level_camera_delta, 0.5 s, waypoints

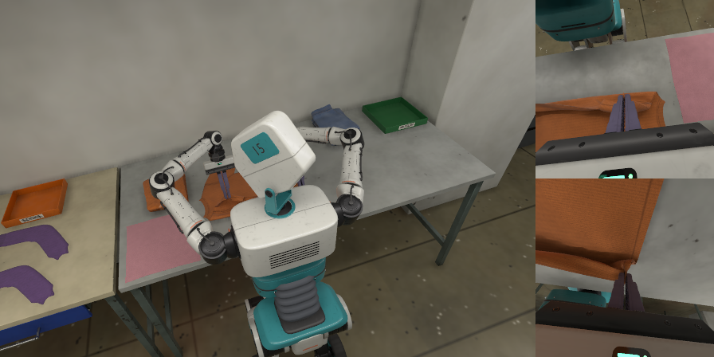R 76 1079 1118, 17 82 -54, 95 0 30, 5. L -256 1024 1034, 12 91 -40, -95 0 -30, 4. Base. Camera 1936, -5 67 74, 100 8 0

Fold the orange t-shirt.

R492512524487500496502 L485542548488500497498 B500500500
